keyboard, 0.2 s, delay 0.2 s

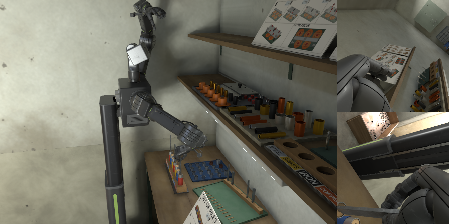R 52 801 1493, -7 87 48, -99 -1 -13, 2, tips 9 29 104, 19 43 105, 7 44 105, -8 36 47, -18 35 43. L -56 27 1516, 40 80 -46, -34 59 73, 81, tips 13 10 103, 18 -89 104, 3 -90 105, -11 -90 102, -24 -88 86. Base. Camera 1816, -1 32 95, 100 2 0

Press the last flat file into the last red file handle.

R> d1 r14 s4 q2 z10 thumb 1 -4 0 index 0 5 0 middle 1 7 0 ring 0 -1 2 little 0 -1 1
